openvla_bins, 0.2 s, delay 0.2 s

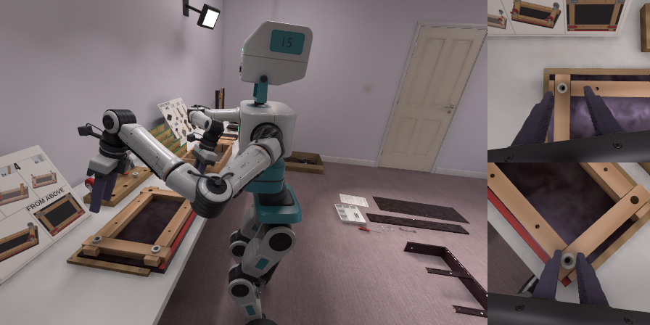R -210 97 974, -37 91 17, -53 -36 77, 25. L -416 115 690, -40 85 35, -1 -39 92, 51. Base. Camera 569, 6 -92 -39

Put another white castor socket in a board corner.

128 132 130 128 128 128 0 128 128 128 128 128 128 102 128 128 128
